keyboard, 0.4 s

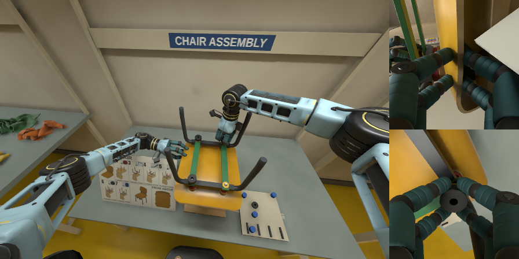R 137 445 392, 0 100 0, 62 0 78, 5, tips 19 -11 130, 19 11 130, -19 9 129, -19 -11 130. L -48 525 380, 97 17 -19, -15 98 12, 1, tips 18 10 130, 19 -7 130, -19 -7 131, -19 11 130. Base. Camera 1503, 0 70 72, 100 0 0

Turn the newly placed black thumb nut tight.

R> s1 q14 z7 thumb 0 -6 1 index 0 7 2 middle 0 7 2 ring 0 -7 2 L> x1
